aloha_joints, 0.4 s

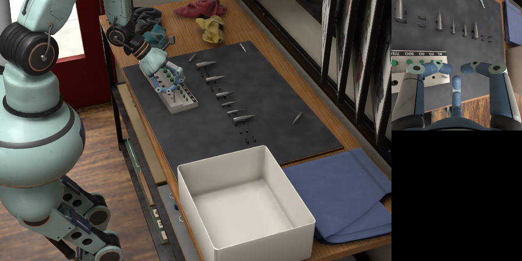R joints -27 34 138 62 -46 77, 405 56 113, 59 -37 -72, -43 -90 10, 17, tips 0 -17 133, 15 8 133, -15 8 133. Torso joints 282. Base. Camera -45 -1430 1151, 25 74 -62, 94 -34 -3
[-0.473, 0.586, 2.414, 1.079, -0.807, 1.349, 0.12, 0.000, -0.017, 0.133, 0.015, 0.008, 0.133, -0.015, 0.008, 0.133, 0.282, 0.000, 0.000, 0.000]

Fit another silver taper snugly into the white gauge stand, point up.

[-0.246, 0.494, 2.321, 0.923, -0.368, 1.154, 0.13, 0.000, -0.017, 0.133, 0.015, 0.008, 0.133, -0.015, 0.009, 0.133, 0.282, 0.000, 0.000, 0.000]
